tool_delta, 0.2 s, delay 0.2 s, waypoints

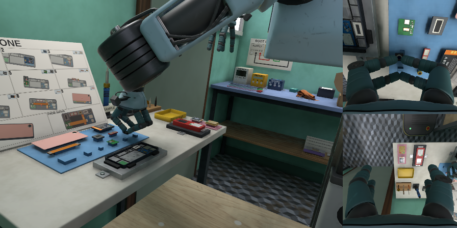R 185 -3 981, 0 100 0, -53 0 -85, 112, tips 19 -66 131, 19 66 131, -19 66 131, -19 -66 131. L -95 274 733, 0 100 0, -88 0 47, 5, tips 19 9 109, 19 -12 110, -19 -7 108, -19 6 108. Base. Camera 1119, 3 26 96, 99 -11 0

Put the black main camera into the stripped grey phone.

R500500500 L521436495500499507495t500496497i500506495m500503498r500497498 B500500500
